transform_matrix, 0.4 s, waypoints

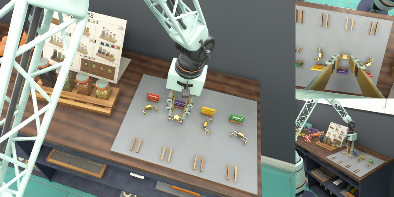R 601 -345 907, 0 0 -100, -1 100 0, 40. Base. Camera 50 -351 1656, 60 15 -78, 29 -96 4
matrix: -1.000 -0.010 0.003 0.601 -0.010 1.000 0.001 -0.345 -0.003 0.001 -1.000 0.907; gripper: 0.040
base: 0.000 0.000 0.000

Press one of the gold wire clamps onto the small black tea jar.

matrix: -1.000 -0.006 0.003 0.600 -0.006 1.000 -0.002 -0.346 -0.003 -0.002 -1.000 0.902
